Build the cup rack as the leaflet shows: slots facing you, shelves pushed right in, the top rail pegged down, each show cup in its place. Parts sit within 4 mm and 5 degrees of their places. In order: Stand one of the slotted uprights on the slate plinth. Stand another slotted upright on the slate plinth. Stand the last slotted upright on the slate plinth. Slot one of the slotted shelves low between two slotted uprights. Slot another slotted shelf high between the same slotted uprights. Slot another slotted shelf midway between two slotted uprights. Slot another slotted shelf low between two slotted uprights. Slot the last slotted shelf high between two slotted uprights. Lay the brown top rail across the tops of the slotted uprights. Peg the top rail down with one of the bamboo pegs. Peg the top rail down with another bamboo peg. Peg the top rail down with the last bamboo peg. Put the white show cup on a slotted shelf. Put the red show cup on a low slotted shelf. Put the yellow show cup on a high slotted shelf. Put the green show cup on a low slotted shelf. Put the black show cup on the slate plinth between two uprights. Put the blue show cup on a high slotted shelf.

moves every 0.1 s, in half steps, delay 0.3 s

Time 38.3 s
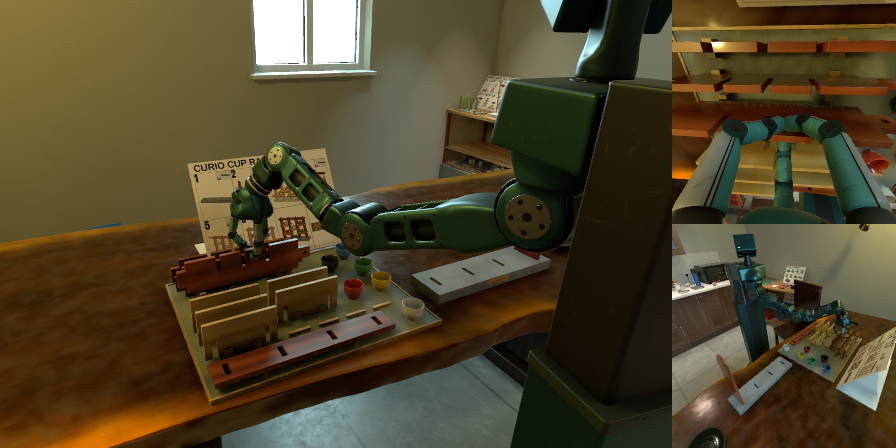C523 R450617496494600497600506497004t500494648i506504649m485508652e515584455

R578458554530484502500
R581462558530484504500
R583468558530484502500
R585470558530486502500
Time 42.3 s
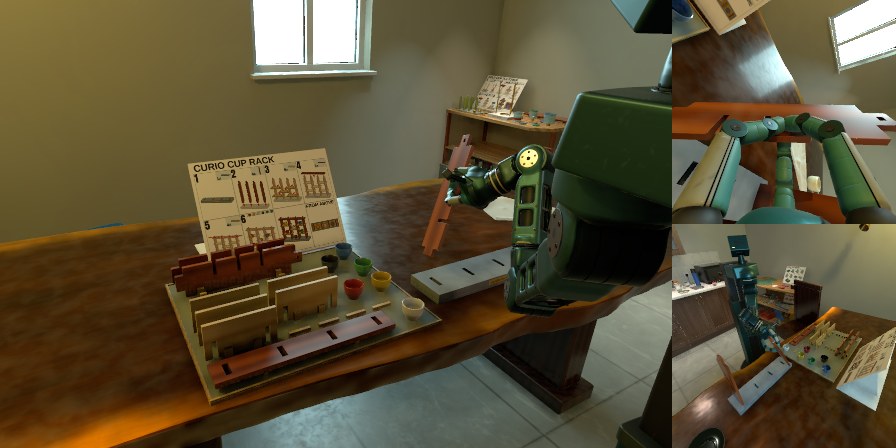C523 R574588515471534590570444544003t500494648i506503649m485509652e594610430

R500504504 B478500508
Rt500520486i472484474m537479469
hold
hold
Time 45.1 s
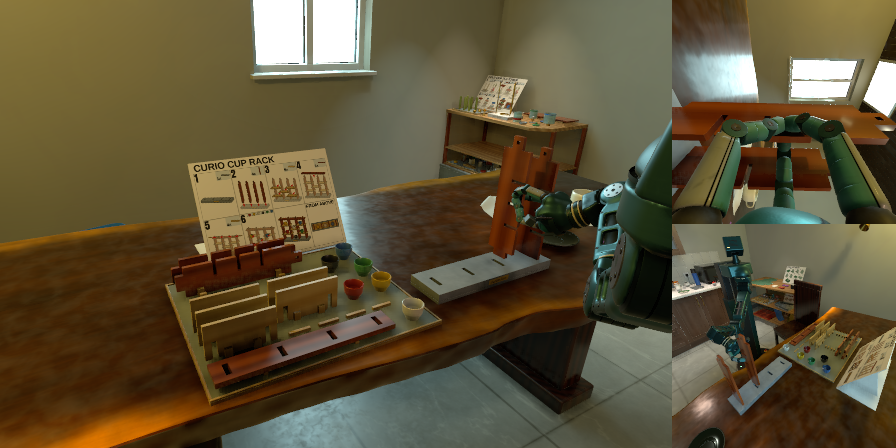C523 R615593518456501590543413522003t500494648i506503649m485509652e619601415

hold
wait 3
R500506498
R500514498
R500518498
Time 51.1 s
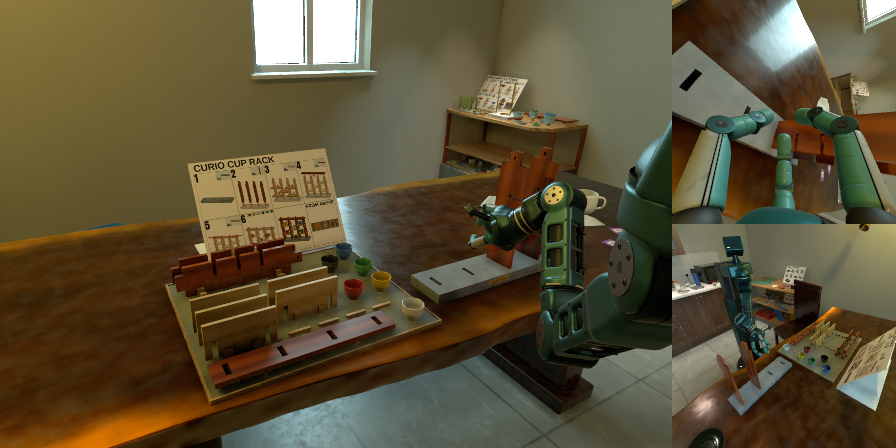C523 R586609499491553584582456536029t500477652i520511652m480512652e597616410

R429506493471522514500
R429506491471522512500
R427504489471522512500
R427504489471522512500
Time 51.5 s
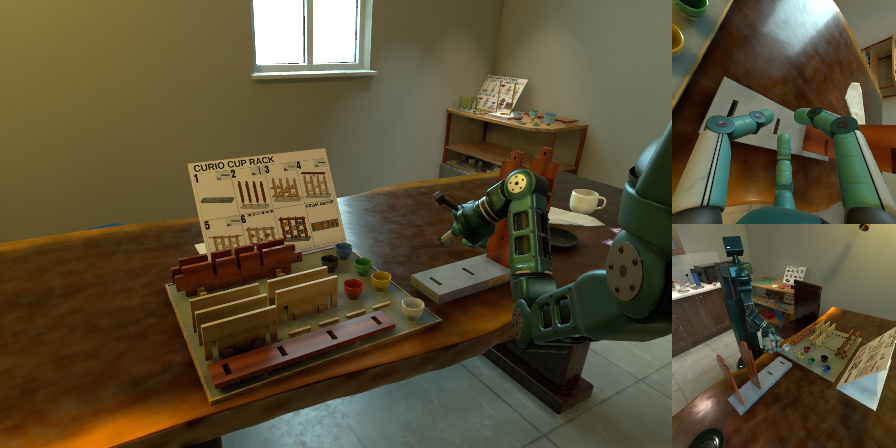C523 R571611498497569572591472530029t500477652i520511652m480512652e588612415

R429502487471524512500
R431502485473524512500
R431500483473522512500
R429500483471522512500
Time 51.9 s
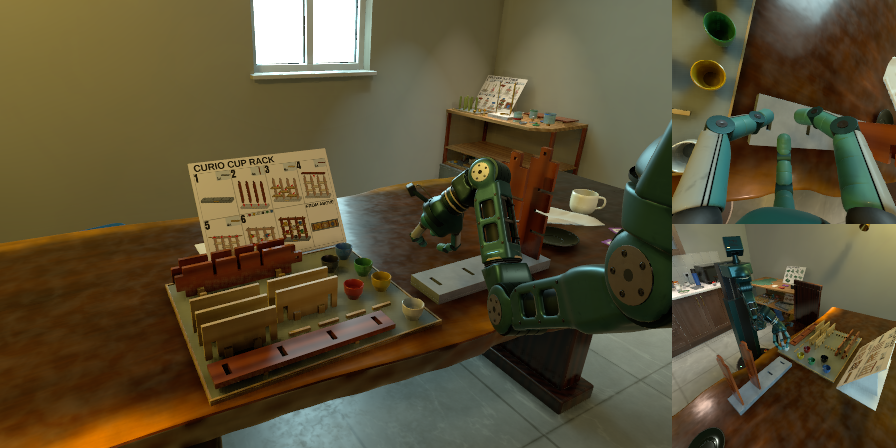C523 R555612495501583555597486519029t500477652i520511652m480512652e578607419

R428498481471524512500
R430498481473524510500
R432498481473524510500
R432496479473524512500
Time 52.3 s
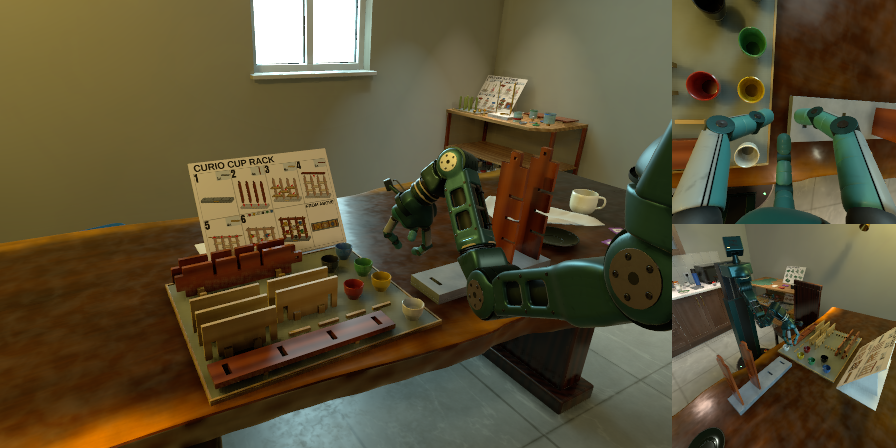C523 R540613491502593536600497503029t500477652i520511652m480512652e569600422

R434496479471522512500
R436496481473522510500
R440496480475520510500
R453498484481516507500
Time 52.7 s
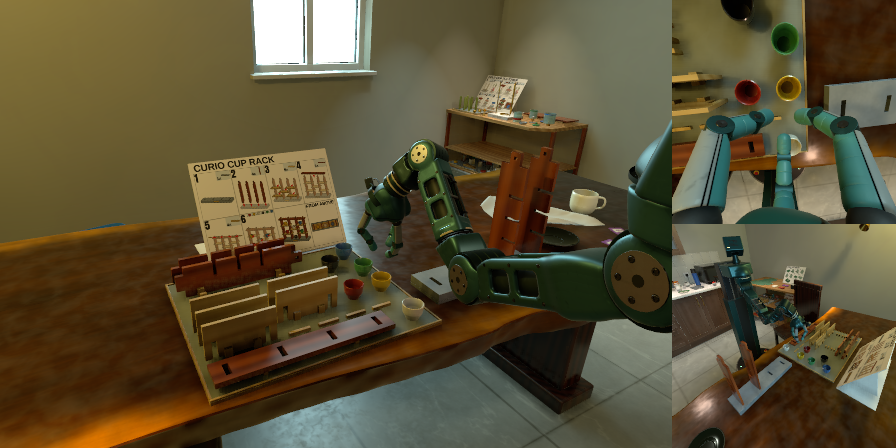C523 R525612486499599515599504485029t500477652i520511652m480512652e561593424

R467498488486512505500
R481498493492508505500
hold
R498500500
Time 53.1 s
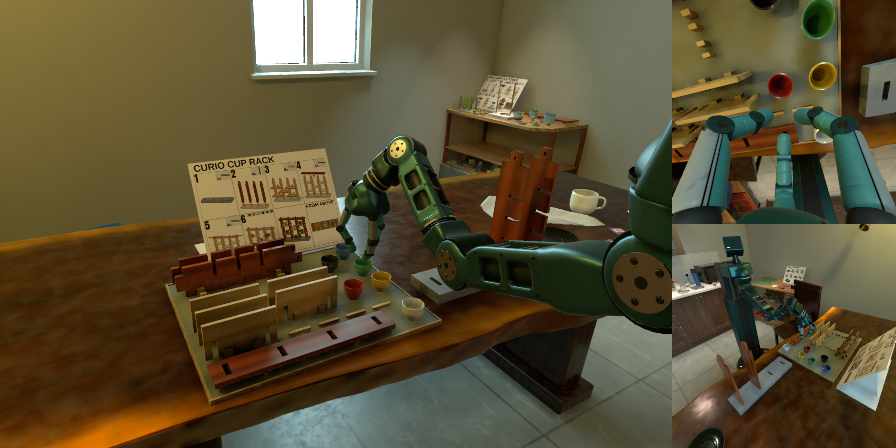C523 R514612482494600500596505472029t500477652i520511652m480512652e557588424

R500500500500500500500
hold
B503500502
B512500508
B526500517
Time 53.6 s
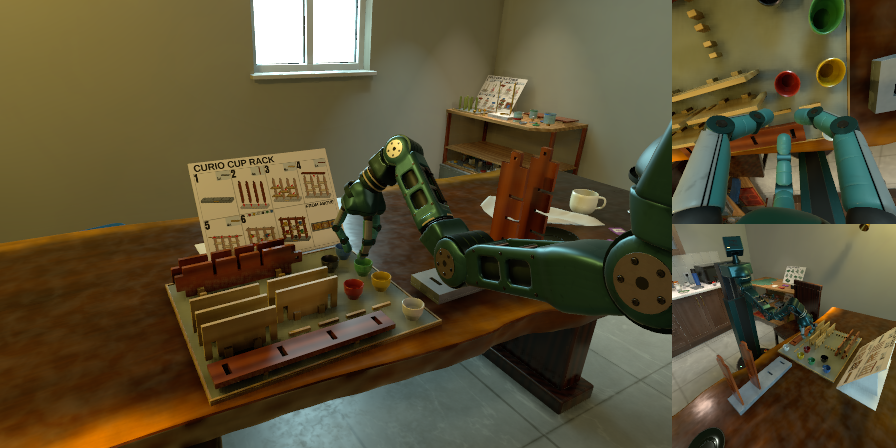C523 R513612482493600498595506471029t500477652i520511652m480512652e556588425

B539501524
R492508507 B549501531
B557502536
B562502539
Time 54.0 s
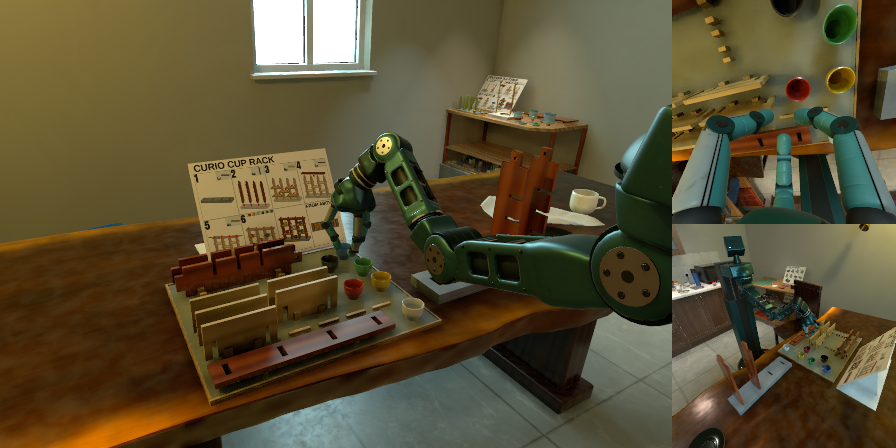C523 R503611486493600498597506475029t500477652i520511652m480512652e548588431

B563502540
B560502539
B555502537
B548501532
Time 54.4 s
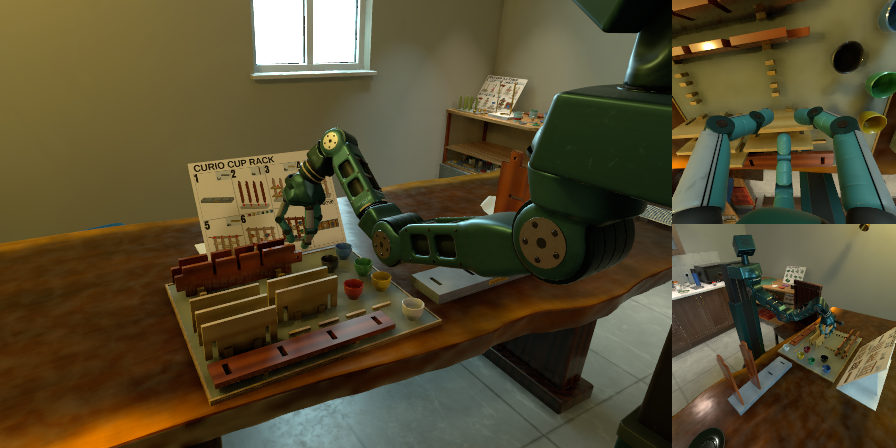C523 R473612497494600497599506486029t500477652i520511652m480512652e524588448

B537501524
B524500516
R506496498 B511500507
hold
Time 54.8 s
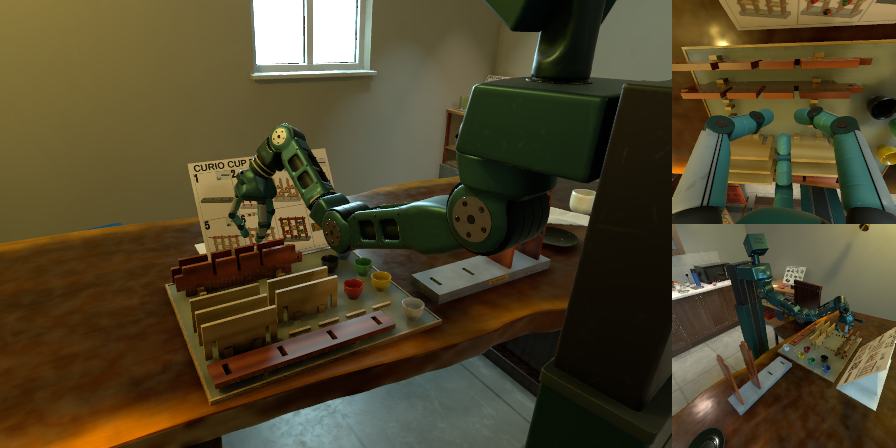C523 R447612504494600496600506496029t500477652i520511652m480512652e504588459

hold
hold
hold
hold
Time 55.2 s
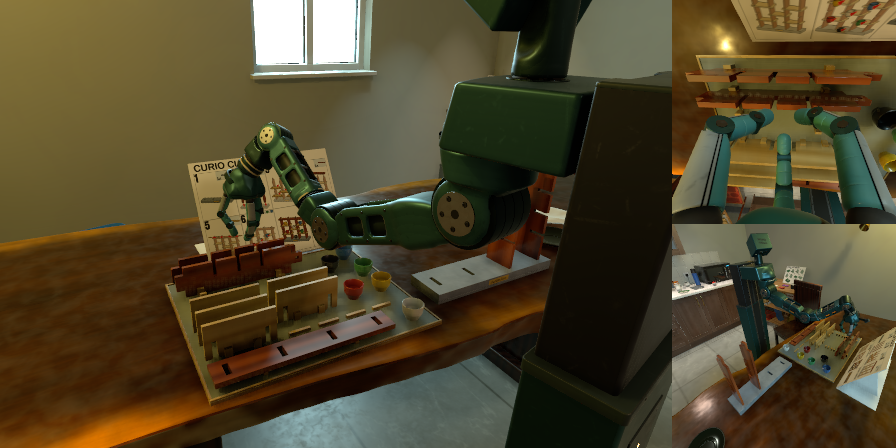C523 R445612504494600497600506497029t500477652i520511652m480512652e501588460

hold
hold
hold
hold
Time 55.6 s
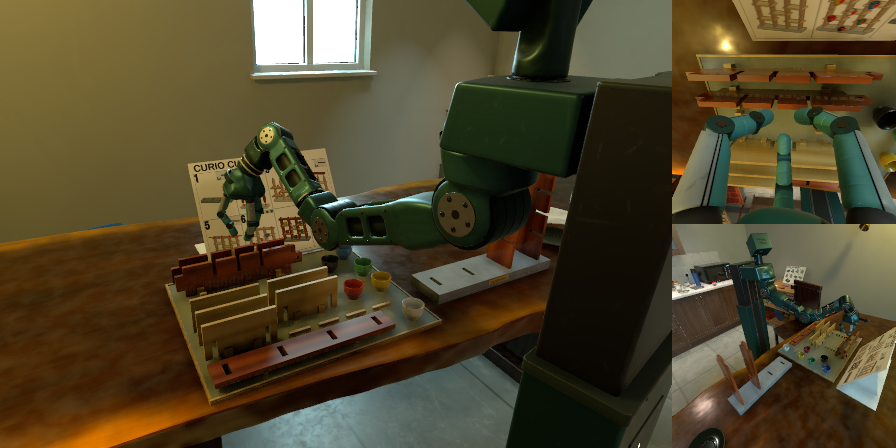C523 R445612504494600497600506497029t500477652i520511652m480512652e501588460

hold
hold
hold
R500518502
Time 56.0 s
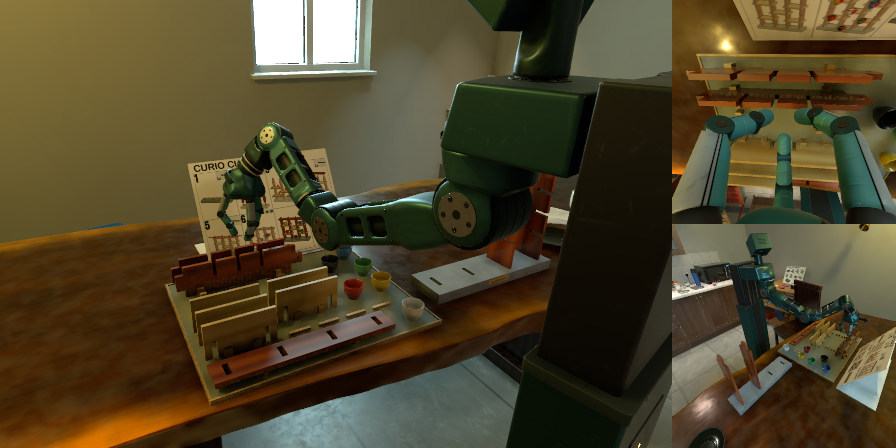C523 R445612504494600497600506497029t500477652i520511652m480512652e501588460

R500540506
R501554508
R500554506
R500544504
R500536502
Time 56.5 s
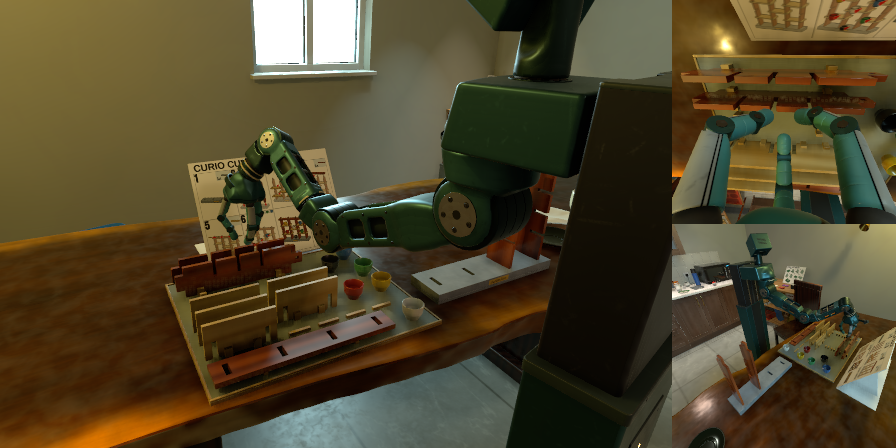C523 R445617505494600497600506497029t500477652i520511652m480512652e502591459

R500530502
R500528500
R500518500
hold
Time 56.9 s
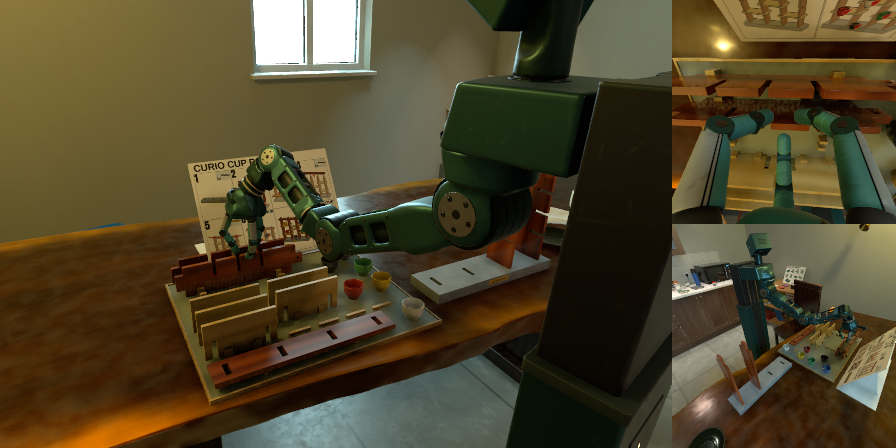C523 R445627505494600497600506497029t500477652i520511652m480512652e504594458

hold
Rt500502500i498499500m502499500
Rt500508500i493496500m507496500
Rt500509500i492496500m508495500
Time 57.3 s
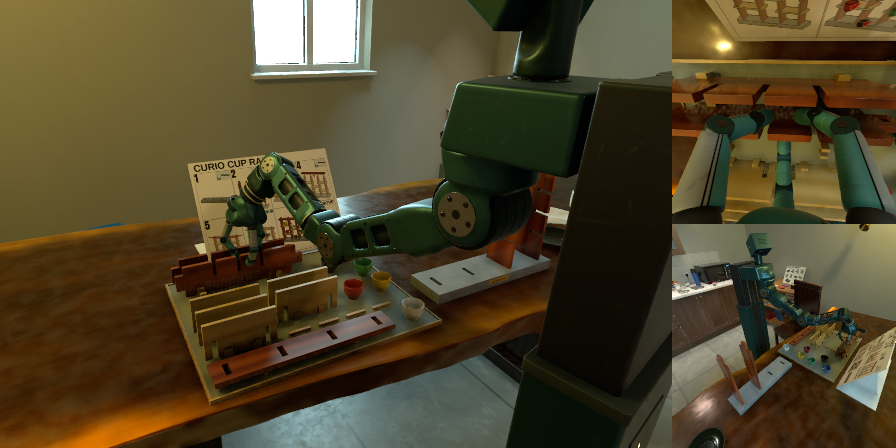C523 R445630506494600497600506497029t500477652i520511652m480512652e504595458

Rt500508497i490494495m510494495
Rt500518491i477486485m523487486
Rt500526483i467481473m533481473
R500494500t500526483i468482473m535480470
R500480500t500520486i472484475
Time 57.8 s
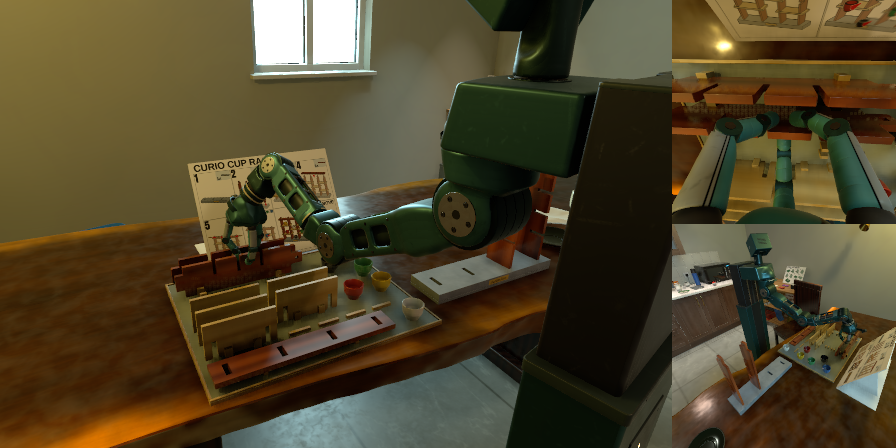C523 R445630506494600497600506497013t500486651i512507651m486508652e504595458

R500460500
R500444500t500518487
R502430502
R509412509504498500500
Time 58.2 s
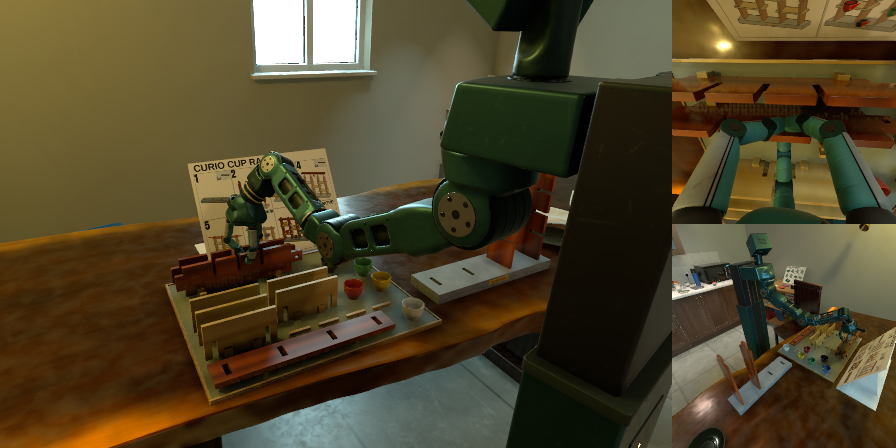C523 R445627506494600497600506497003t500494647i506504648m485508652e503593458

R518406521512494499500
R533420536520488498500
R546438551528484496500
R553452558532484496500
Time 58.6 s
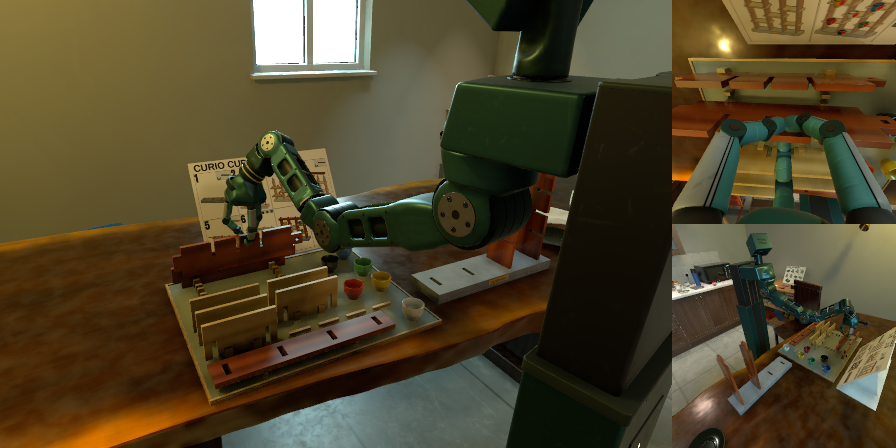C523 R446611507494600499600506499003t500494647i506504648m485508652e502585462

R557456562534484495500
R561462562534482495500
R563464561532482494500
R565468561532484494500
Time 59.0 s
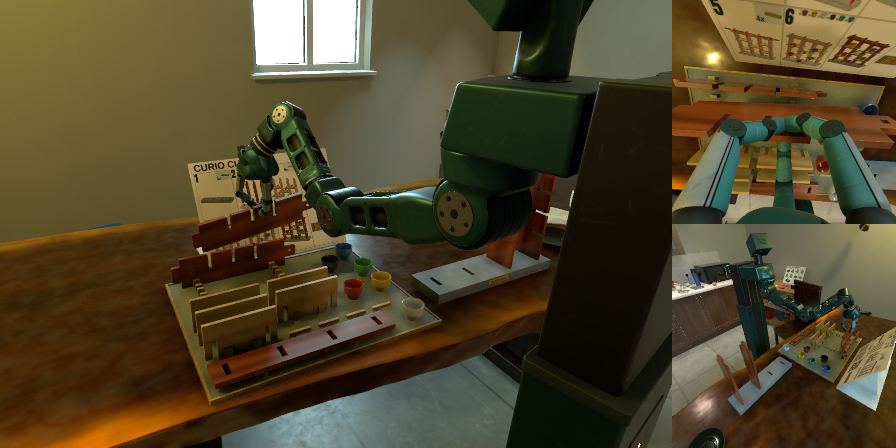C523 R456598519496598520599502511003t500494647i506504648m485508652e506582466

R567470561534484493500
R571476559533482491500
R573478559531482492500
R576480554531484492500
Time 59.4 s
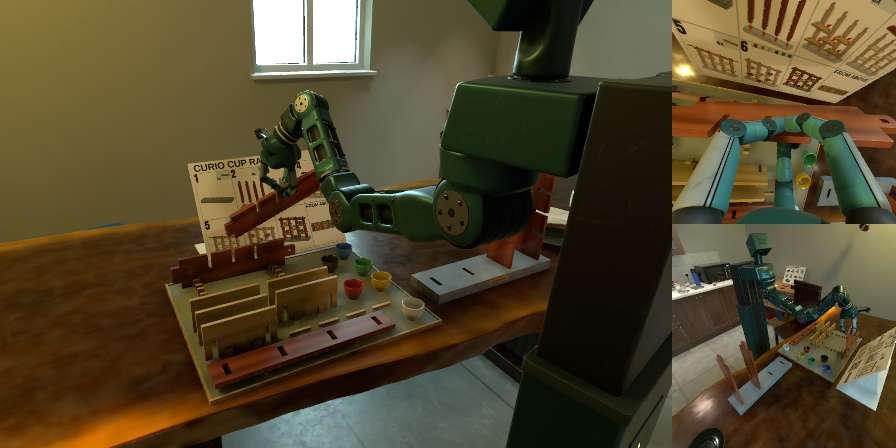C523 R469591533496590543597494523003t500494647i506504648m485508652e513583470

R578484552531484490500
R578490548531484490500
R578490544531484488500
R579494540531482488500
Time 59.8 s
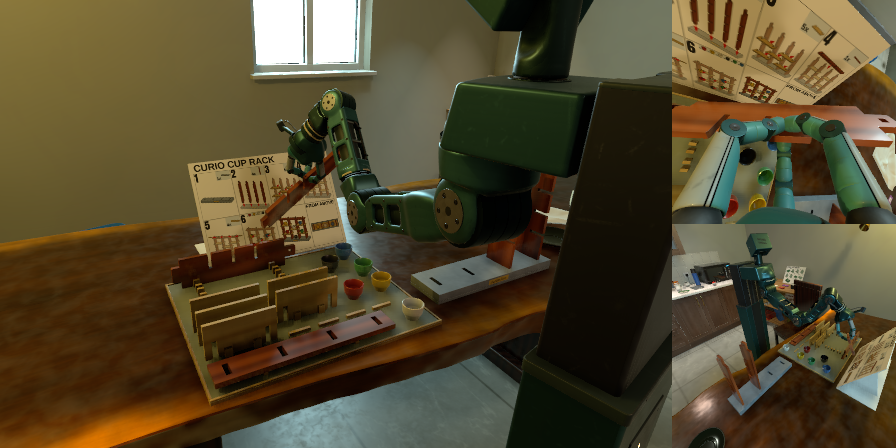C523 R485586546494578562593481532003t500494647i506503648m485508652e523586473

R581496538531482486500
R583500532531484486500
R582500528531484486500
R582504524531484484500
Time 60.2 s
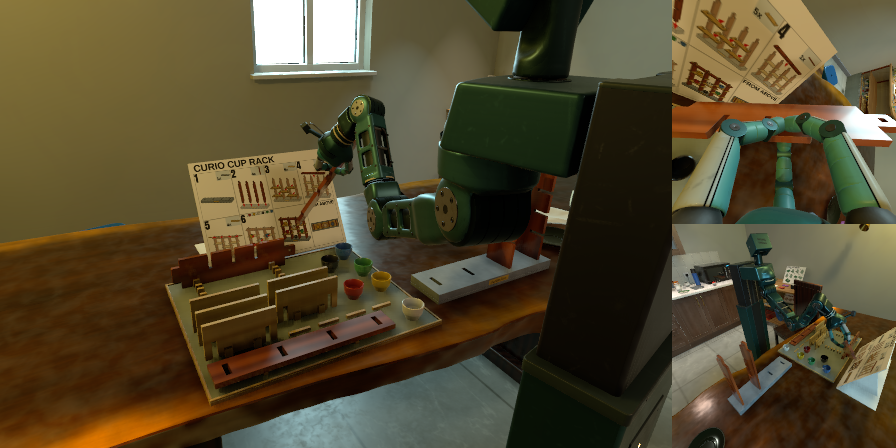C523 R502584556491562578586465538003t500494647i506503648m485508652e534591474

R580506522531484484500
R579506516529484484500
R581508512529484482500
R581508510531484482500
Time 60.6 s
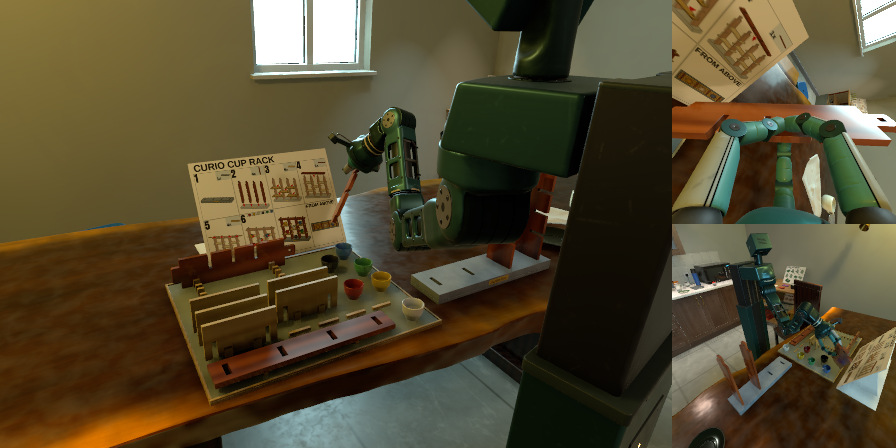C523 R520584562487544589576447538003t500494647i506503648m485509652e546598472

R581508506531486482500
R581508504531486482500
R578508502529486482500
R574506500529488484500
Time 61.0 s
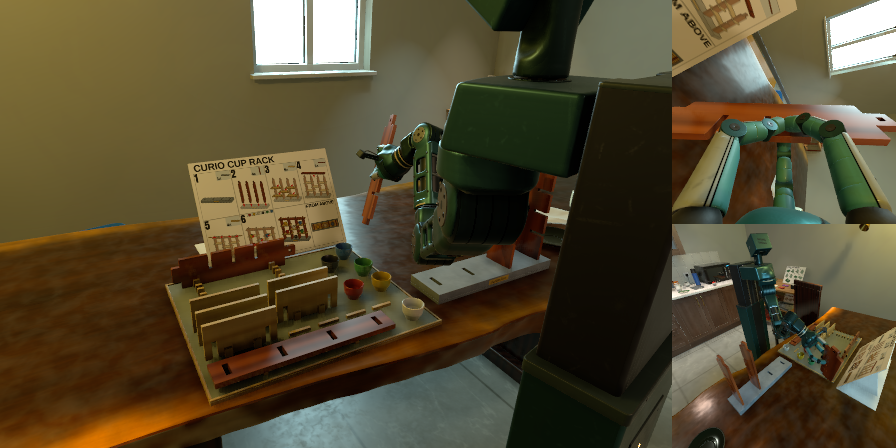C523 R537586565481526595564430532003t500494647i506503648m485509652e557604467

R566504497527490484500
R552504496521494488500
R534502497514496493500
R516500499506498496500
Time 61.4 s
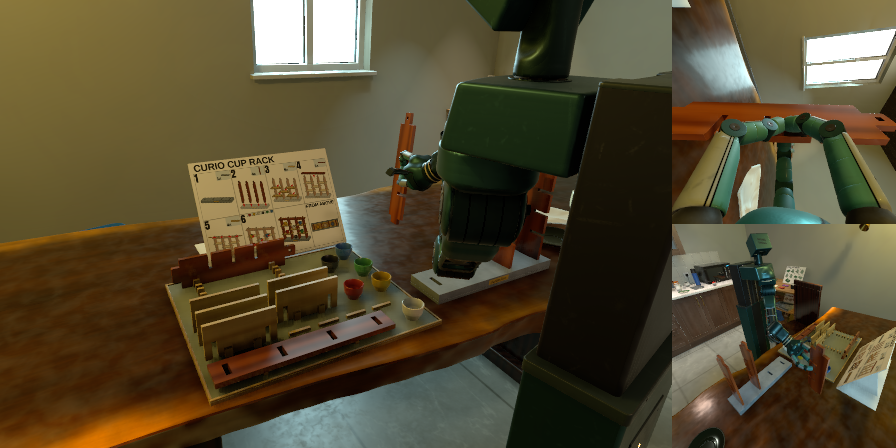C523 R554587565473508596551417521003t500494647i506503648m485509652e567608462

R504500500502500498500
hold
hold
hold
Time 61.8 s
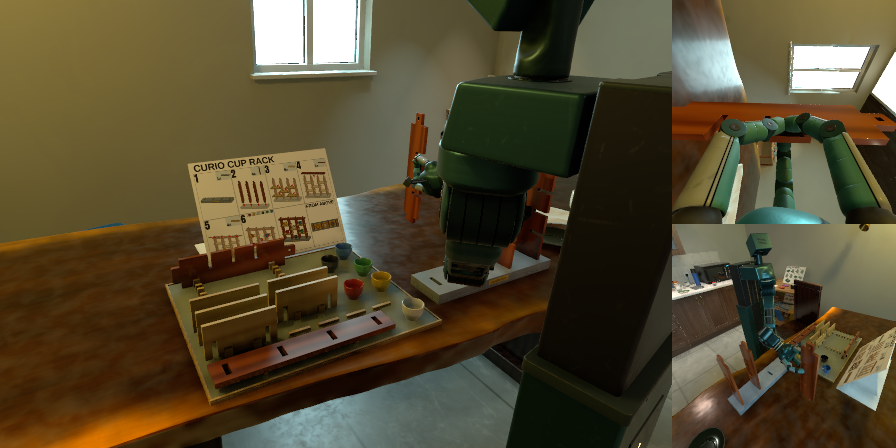C523 R560588565471502596546413516003t500494647i506503648m485509652e569609461

B494500501
B484500503
B472500506
B462500508
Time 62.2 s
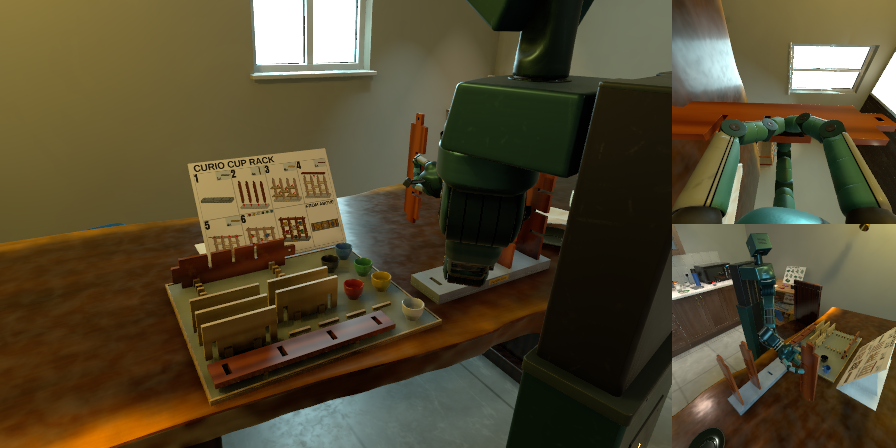C523 R560588565471502596546413516003t500494647i506503648m485509652e569609460

B453500510
B445499513
B439499515
B435499514
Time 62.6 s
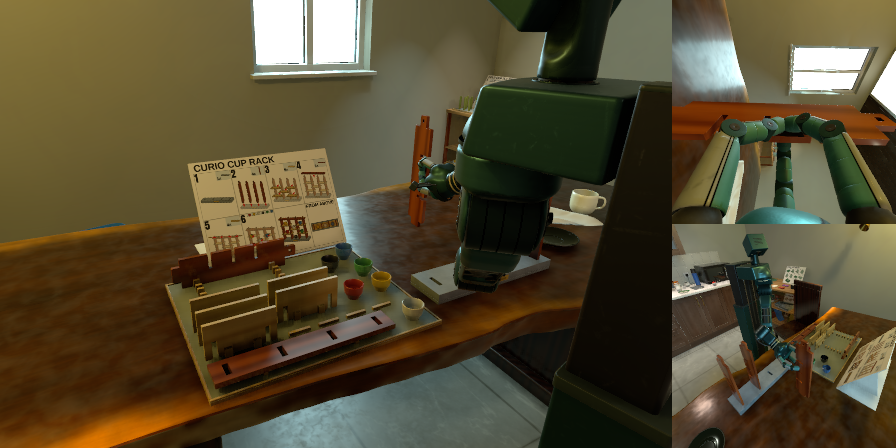C523 R565588555469502595546413517003t500494647i506503648m485509652e578609449

B433499514
B433499515
R500498500 B435499514
B440499513
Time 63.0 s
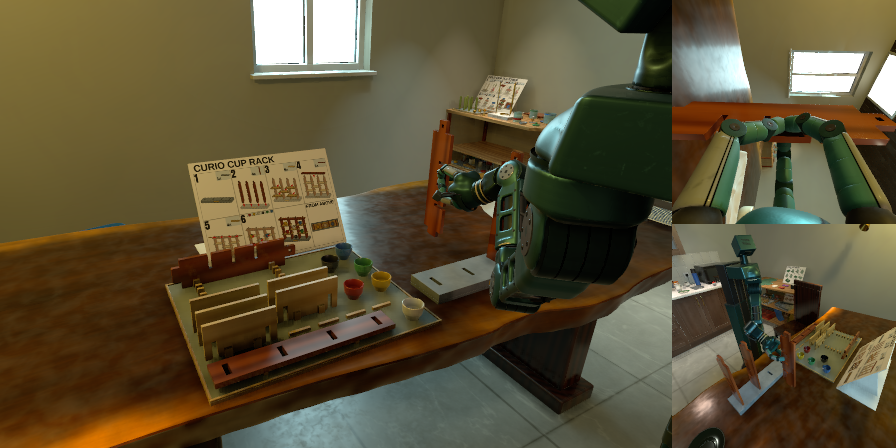C523 R575588535465502594545413519003t500494647i506503648m485509652e593609429

B446499512
B454500510
B464500508
B474500506
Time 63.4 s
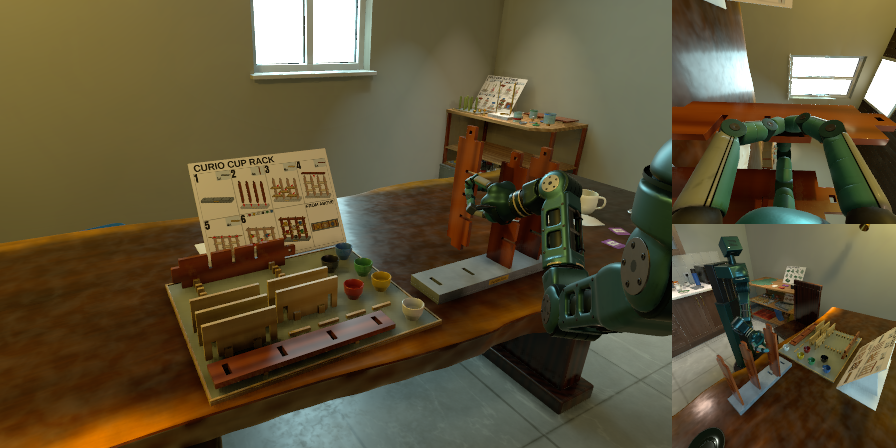C523 R587587515461502592544413520003t500494647i506503648m485509652e608609411

B485500504
hold
hold
hold
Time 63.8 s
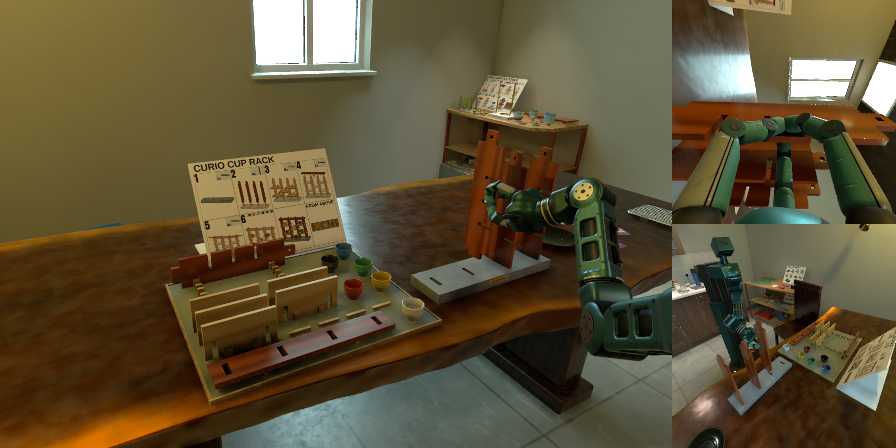C523 R594587505459502591544413521003t500494647i506503648m485509652e616609403

hold
hold
hold
hold
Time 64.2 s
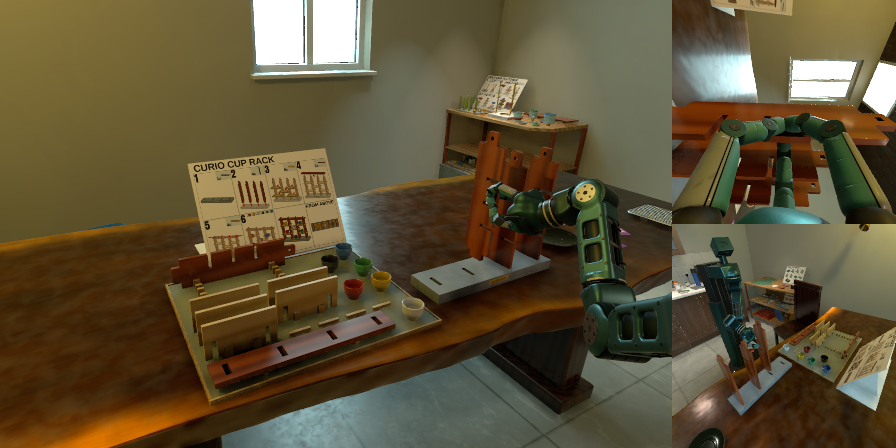C523 R593588505459502591544413522003t500494647i506503648m485509652e616609403

hold
R490506499500498500500
R482514495502494500500
R484524497
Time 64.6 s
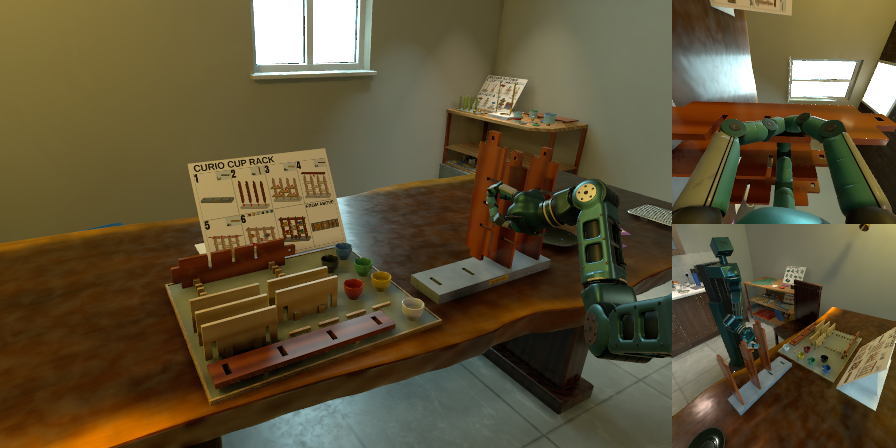C523 R594588505459502591544413521003t500494647i506503648m485509652e616609403

R494528498
R500518500
hold
hold
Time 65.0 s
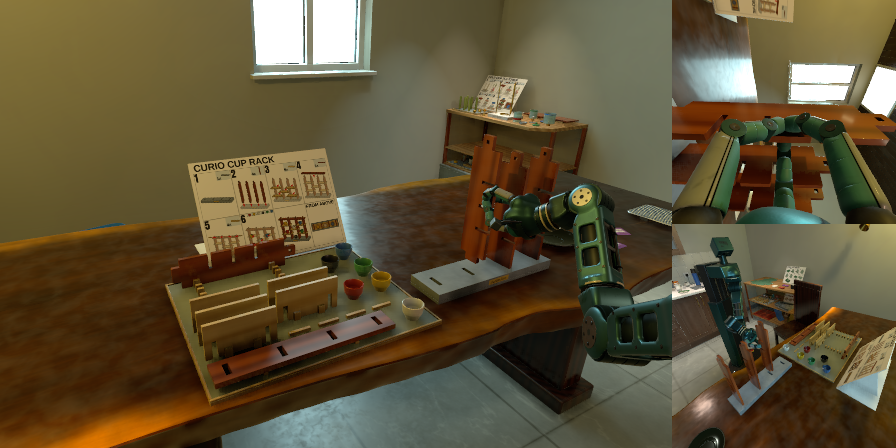C523 R591592505457502590543412522003t500494647i506503648m485509652e615611401

R500500498
hold
hold
hold
hold
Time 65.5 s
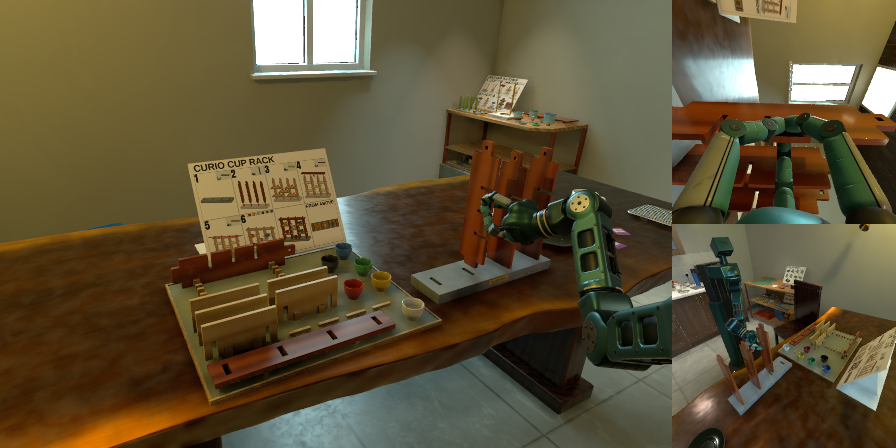C523 R591593505457502590543412522003t500494647i506503648m485509652e615612401

hold
R498510500
R496522500
R496518500500498500500
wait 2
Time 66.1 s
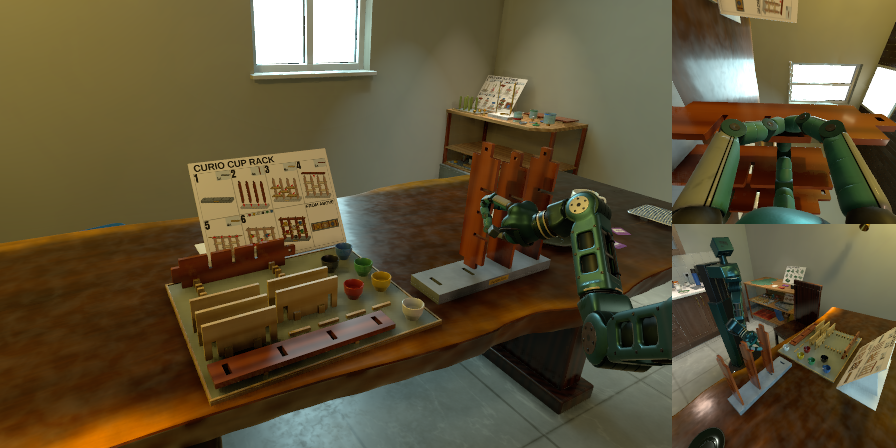C523 R591596505457502590543412522003t500494647i506503648m485509652e614612400

hold
hold
hold
hold
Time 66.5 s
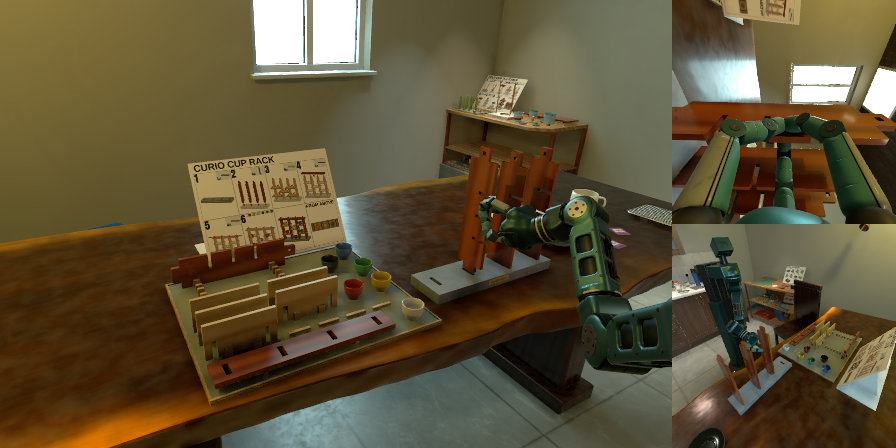C523 R590596505456502590543412523003t500494647i506503648m485509652e614612400

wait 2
R500500498
R500506498
R500508500
R500508500
R500508500
R500510498
R500510498
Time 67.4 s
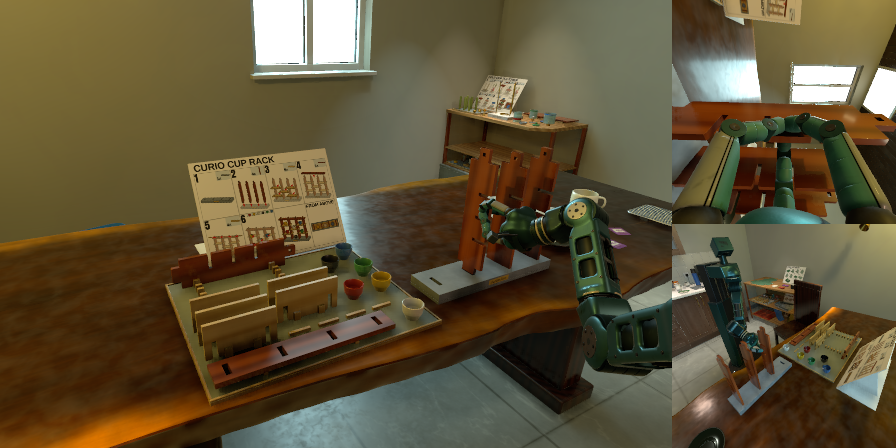C523 R590598505456502590543412523003t500494647i506503648m485509652e614613399

R500510498
R500508500
R500508500
R500508500
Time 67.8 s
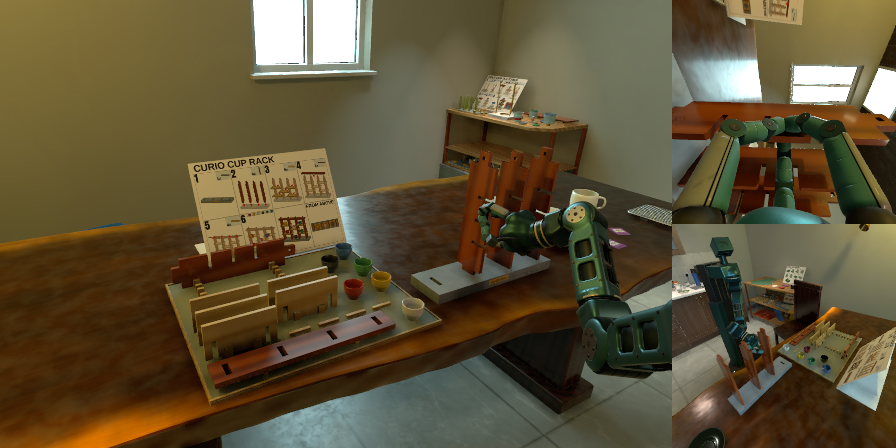C523 R590600505456502590543412523003t500494647i506503648m485509652e614614399

R500510498
R500506498
hold
R500500500
